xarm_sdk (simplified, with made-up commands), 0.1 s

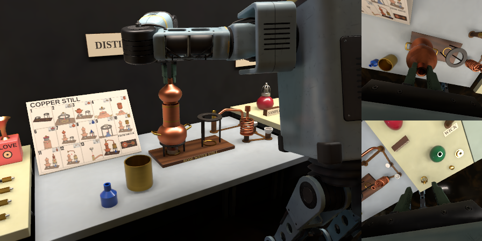R 483 -203 1127, 0 0 -100, 0 -100 0, 50. L 352 482 1073, 0 0 -100, 33 -94 0, 24. Base. Camera -722 577 1257, 94 -12 -31, -14 -99 -4
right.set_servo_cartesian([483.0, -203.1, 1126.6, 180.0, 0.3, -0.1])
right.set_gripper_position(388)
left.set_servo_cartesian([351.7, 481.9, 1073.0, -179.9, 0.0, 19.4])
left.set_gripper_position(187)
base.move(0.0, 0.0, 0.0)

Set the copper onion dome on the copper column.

right.set_servo_cartesian([483.0, -203.2, 1126.6, 180.0, 0.3, -0.1])
left.set_servo_cartesian([351.6, 481.8, 1063.8, -179.9, 0.0, 19.4])
left.set_gripper_position(0)
base.move(-0.1, 0.1, 0.0)
